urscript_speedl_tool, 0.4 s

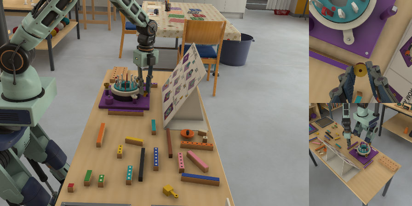R -19 571 1238, 0 100 0, 79 0 61, 25. Base. Camera 686, 2 46 89, 100 -4 0

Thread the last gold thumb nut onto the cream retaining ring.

speedl(in_tool([0.075, -0.008, -0.035, 0.01, -0.01, -1.84]), a=5)
rq_move(224)
set_base([0.000, 0.000, 0.000])
